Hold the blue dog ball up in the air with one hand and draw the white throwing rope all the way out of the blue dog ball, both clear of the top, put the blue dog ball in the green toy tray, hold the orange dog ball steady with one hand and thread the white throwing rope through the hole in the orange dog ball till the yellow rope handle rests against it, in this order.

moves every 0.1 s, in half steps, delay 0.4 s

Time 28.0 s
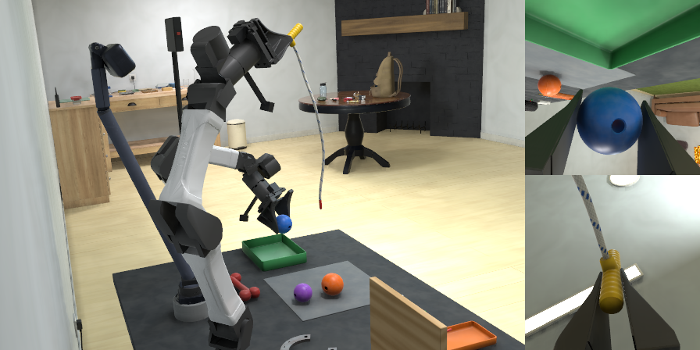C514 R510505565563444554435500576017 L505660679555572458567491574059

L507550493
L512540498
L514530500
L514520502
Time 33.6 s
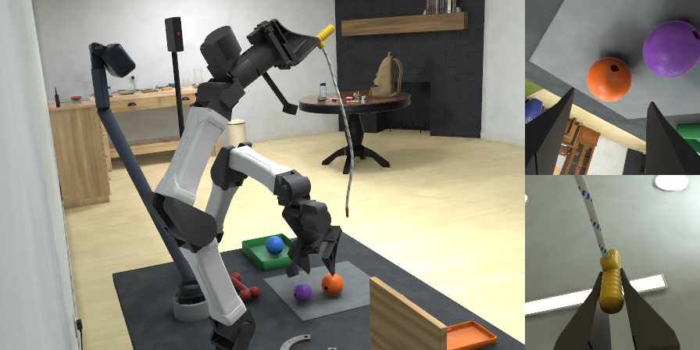C514 R524506555576446535459501591017 L529660602547580538427511567075

hold
hold
hold
hold
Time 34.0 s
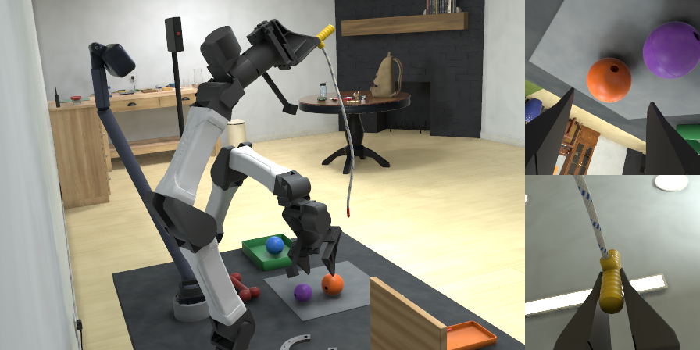C514 R524506555576446535459501591017 L529661602547580538426511567075

hold
hold
hold
hold
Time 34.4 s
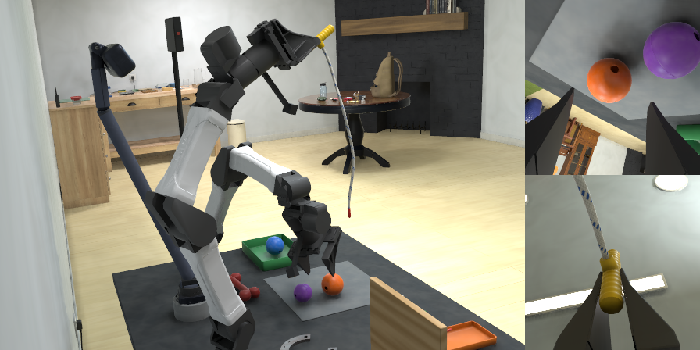C514 R524506555576446535459501591017 L529661602547580538426511567075

hold
L507508507504500497500
L512524512506500501500
L518538514
L527552516508500501500
L535564521508498499500
L540574525
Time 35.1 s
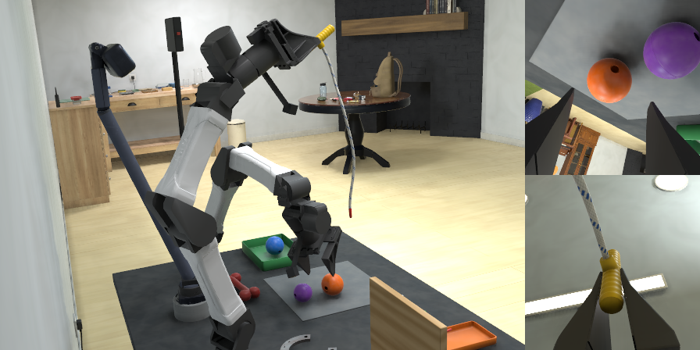C514 R524506555576446535459501591017 L529661602547580538426511567075

L540574527508498497500
L538568525
L533558520502500498500
L526550512500502500500
